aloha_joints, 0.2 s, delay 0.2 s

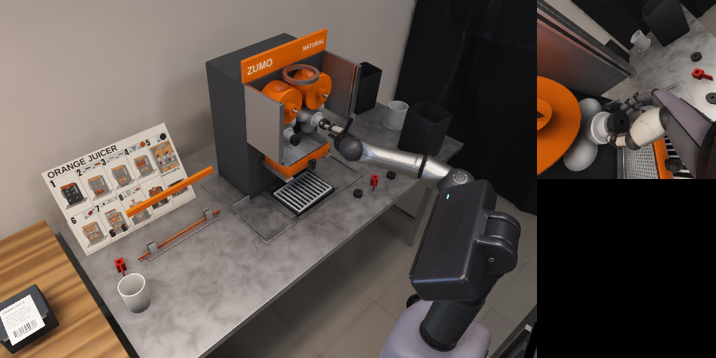R joints 144 66 35 87 43 54 16, 616 -495 1018, 99 -17 -1, -14 -81 -56, 43, tips 13 11 104, 20 67 106, 6 67 105, -9 34 55. Torso joints 606. Base. Camera 80 476 1775, 47 -57 -68, -78 -63 0
[2.513, 1.148, 0.605, 1.522, 0.744, 0.943, 0.285, 0.53, 0.013, 0.011, 0.104, 0.020, 0.067, 0.106, 0.006, 0.067, 0.105, -0.009, 0.034, 0.055, 0.606, 0.000, 0.000, 0.000]

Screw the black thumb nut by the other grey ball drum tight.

[2.445, 1.085, 0.348, 1.564, -0.123, 1.116, 0.227, 0.54, 0.013, 0.011, 0.104, 0.020, 0.067, 0.106, 0.006, 0.067, 0.105, -0.009, 0.034, 0.055, 0.605, 0.000, 0.000, 0.000]
